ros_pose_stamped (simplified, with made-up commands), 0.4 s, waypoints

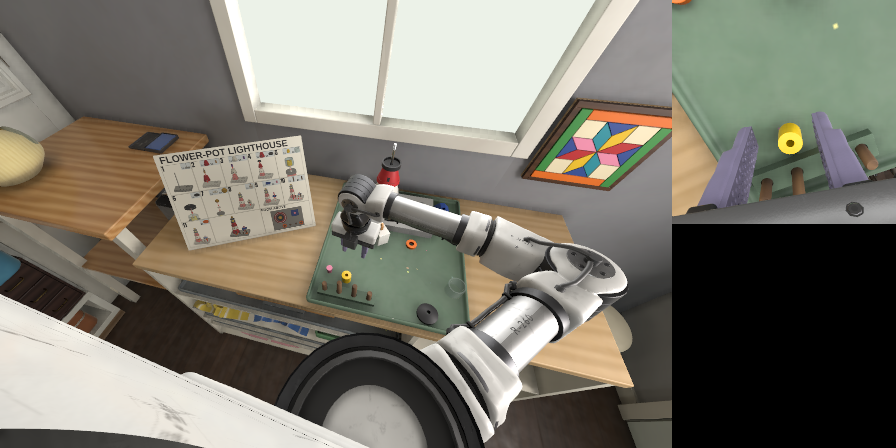R 623 99 107, 5 -2 -100, -9 -100 1, 44. Base. Camera 242 24 697, 60 20 -78, 32 -95 0
pose: {position: {x: 0.6233, y: 0.0991, z: 0.1068}, orientation: {x: 0.998, y: -0.047, z: 0.028, w: 0.007}}
gripper: {position: 0.0442}
base: {forward: 0.0000, left: 0.0000, turn_left: 0.000}

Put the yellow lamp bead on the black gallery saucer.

pose: {position: {x: 0.5809, y: 0.1049, z: 0.0687}, orientation: {x: 0.999, y: -0.038, z: 0.006, w: 0.008}}
